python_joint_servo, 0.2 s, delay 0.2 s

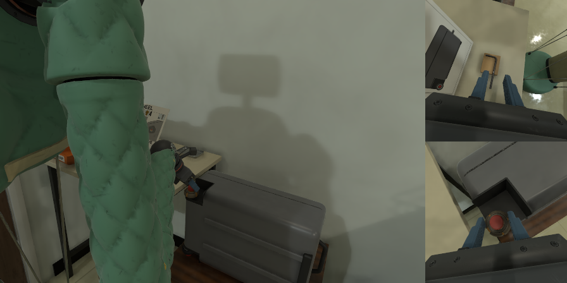R joints -10 12 -20 119 -22 -83 -126, 573 -217 41, 51 -32 -80, -53 -85 0, 46. L joints 6 20 -13 108 59 -100 106, 602 160 89, -12 -59 -80, -98 20 0, 30. Torso joints 856. Base. Camera -261 -534 559, 90 27 -35, 31 -95 7
right.servo_j([-0.178, 0.215, -0.345, 2.074, -0.389, -1.445, -2.204])
right.gripper.move(0.046)
left.servo_j([0.098, 0.353, -0.220, 1.878, 1.033, -1.742, 1.845])
left.gripper.move(0.030)
torso.move(0.856)
base.move(0.000, 0.000, 0.000)

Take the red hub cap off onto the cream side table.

right.servo_j([-0.180, 0.215, -0.346, 2.075, -0.391, -1.437, -2.199])
right.gripper.move(0.006)
